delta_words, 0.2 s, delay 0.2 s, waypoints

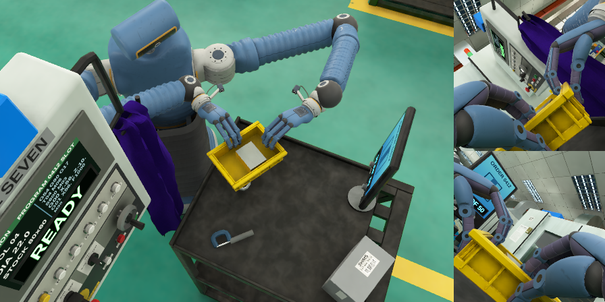R -8 1067 601, 48 65 -59, 37 -76 -53, 9, tips 15 24 145, 23 48 143, 6 47 142, -11 51 138. L 104 1067 601, -56 70 -45, 55 72 43, 30, tips 15 -19 145, 23 -64 142, 6 -64 142, -11 -65 137. Camera 1209, -3 88 47, 100 3 0

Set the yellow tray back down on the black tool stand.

R up 1 tipnear 1 tipright 1 close 9t503527498i498487495m500495497r500495498 L left 2 up 6 near 7 tipnear 1 cw 3 tipright 2 close 8t500500500i500507501m500508500r500507500
